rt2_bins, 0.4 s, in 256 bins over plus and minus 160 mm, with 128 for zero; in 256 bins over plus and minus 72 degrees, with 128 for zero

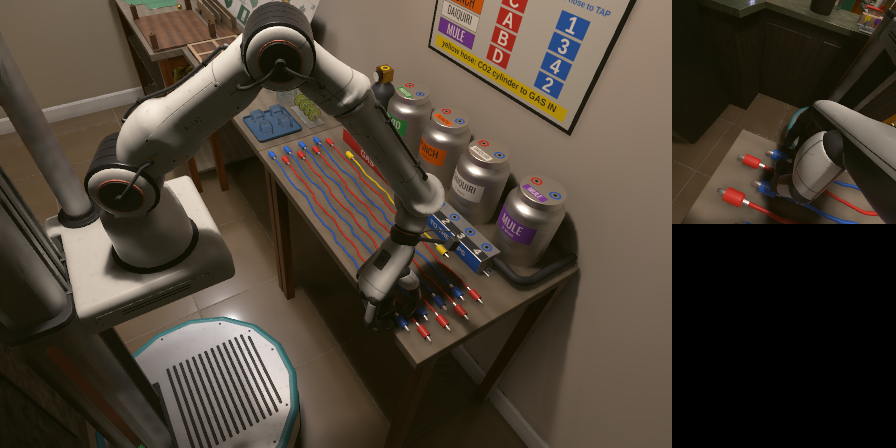R 469 -323 7, 17 -34 -93, -98 0 -18, 13, tips 24 42 155, 24 91 156, 9 62 105, -14 57 94, -30 55 85. Base. Camera 69 -696 866, 36 59 -72, 87 -50 2

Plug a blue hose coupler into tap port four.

0 128 128 121 128 128 128 232 128 128 128 128 128 128 128 128 128 128 128 128 128 128 128 128 128 128
